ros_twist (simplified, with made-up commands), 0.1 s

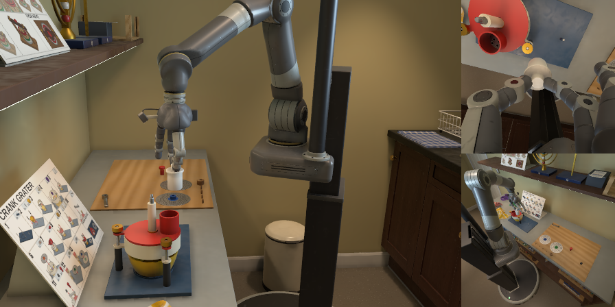R 326 415 290, 1 -1 -100, 57 -82 2, 16, tips 0 -21 175, 30 95 176, 0 17 177, -30 95 176. Base. Camera -135 1535 672, 24 -93 -28, -96 -26 3

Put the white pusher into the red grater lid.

twist: {linear: {x: -0.070, y: 0.255, z: 0.011}, angular: {x: -0.01, y: 0.02, z: 0.03}}
gripper: {position: 0.001}
thumb: {thumb_x: 0.000, thumb_y: 0.000, thumb_z: 0.000}
index: {index_x: 0.000, index_y: 0.000, index_z: 0.000}
middle: {middle_x: 0.000, middle_y: 0.000, middle_z: 0.000}
ring: {ring_x: 0.000, ring_y: 0.000, ring_z: 0.000}
cmd_vel: {linear: {x: 0.000, y: 0.000}, angular: {z: 0.00}}
